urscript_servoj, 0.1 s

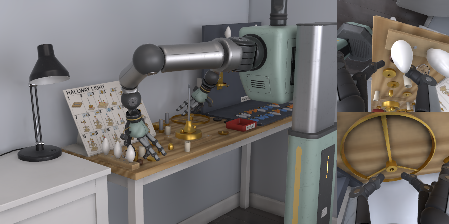R joints 89 45 -115 77 -37 -9 34, 729 -327 48, 52 7 -85, 1 100 9, 37, tips 0 -29 145, 23 102 129, 0 26 146, -23 96 135. L joints 100 76 -121 113 -61 3 -47, 425 375 46, 4 -20 -98, 99 15 0, 36, tips 0 28 145, 23 -103 129, 0 -26 146, -23 -102 129. Torso joints 694. Base. Camera -854 1641 630, 65 -73 -23, -75 -66 0
servoj([1.5550, 0.7891, -2.0016, 1.3412, -0.6383, -0.1494, 0.5923]) # right
rq_move(180) # right
set_thumb([0.000, -0.029, 0.145]) # right
set_index([0.023, 0.102, 0.129]) # right
set_middle([0.000, 0.026, 0.146]) # right
set_ring([-0.023, 0.096, 0.135]) # right
servoj([1.7486, 1.3298, -2.1108, 1.9657, -1.0657, 0.0461, -0.8138]) # left
rq_move(182) # left
set_thumb([0.000, 0.028, 0.145]) # left
set_index([0.023, -0.103, 0.129]) # left
set_middle([0.000, -0.026, 0.146]) # left
set_ring([-0.023, -0.102, 0.129]) # left
set_torso([0.694])
set_base([0.000, 0.000, 0.0000])

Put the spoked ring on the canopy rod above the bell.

servoj([1.5447, 0.7717, -2.0044, 1.3230, -0.6369, -0.1563, 0.5897]) # right
set_index([0.023, 0.103, 0.130]) # right
set_ring([-0.023, 0.100, 0.131]) # right
servoj([1.7485, 1.3293, -2.1109, 1.9648, -1.0655, 0.0466, -0.8141]) # left
set_base([0.000, 0.000, 0.0002])
